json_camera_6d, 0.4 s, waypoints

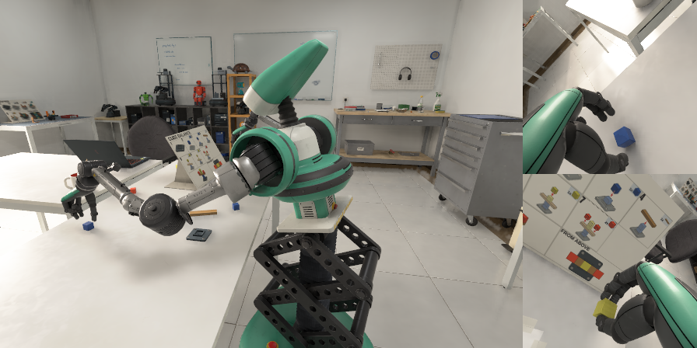R -136 -160 1554, 0 95 32, -96 -9 27, 20, tips 16 28 124, 23 62 125, 6 63 125, -10 43 56, -22 42 51. L -629 151 936, 0 95 32, 94 10 -32, 57, tips 15 -11 124, 24 -83 126, 6 -83 125, -10 -40 66, -22 -39 60. Base. Camera 497, 0 -95 -32
{"right": {"position": [-0.136, -0.160, 1.554], "rotation": [-0.282, 0.307, -0.909, -0.959, -0.094, 0.266], "gripper": 0.020, "thumb": [0.016, 0.028, 0.124], "index": [0.023, 0.062, 0.125], "middle": [0.006, 0.063, 0.125], "ring": [-0.010, 0.043, 0.056], "little": [-0.022, 0.042, 0.051]}, "left": {"position": [-0.629, 0.151, 0.936], "rotation": [0.335, -0.298, 0.894, 0.942, 0.104, -0.318], "gripper": 0.057, "thumb": [0.015, -0.011, 0.124], "index": [0.024, -0.083, 0.126], "middle": [0.006, -0.083, 0.125], "ring": [-0.010, -0.040, 0.066], "little": [-0.022, -0.039, 0.060]}, "base": [0.000, 0.000, 0.000]}

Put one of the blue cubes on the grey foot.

{"right": {"position": [-0.136, -0.160, 1.554], "rotation": [-0.282, 0.307, -0.909, -0.959, -0.093, 0.266], "gripper": 0.005, "thumb": [0.017, 0.040, 0.121], "index": [0.023, 0.056, 0.124], "middle": [0.006, 0.058, 0.123], "ring": [-0.010, 0.043, 0.056], "little": [-0.022, 0.042, 0.051]}, "left": {"position": [-0.628, 0.179, 0.946], "rotation": [0.328, -0.304, 0.894, 0.945, 0.097, -0.314], "gripper": 0.042, "thumb": [0.015, -0.018, 0.124], "index": [0.024, -0.076, 0.126], "middle": [0.006, -0.075, 0.125], "ring": [-0.010, -0.040, 0.066], "little": [-0.022, -0.039, 0.060]}, "base": [0.000, 0.000, 0.000]}
